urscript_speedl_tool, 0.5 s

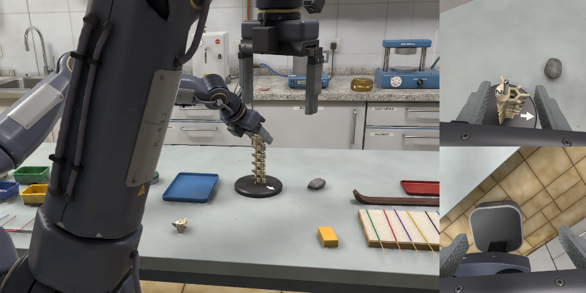R 87 142 640, 0 100 0, 74 0 -68, 110. L 104 348 1109, 55 68 48, 66 0 -75, 53. Camera 506, -1 32 95, 100 3 0

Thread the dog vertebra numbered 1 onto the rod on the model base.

speedl(in_tool([0.000, 0.000, 0.000, 0.00, 0.00, 0.00]), a=5) # right
rq_move(0) # right
speedl(in_tool([-0.025, 0.003, -0.038, 0.04, -0.01, -0.03]), a=5) # left
rq_move(132) # left
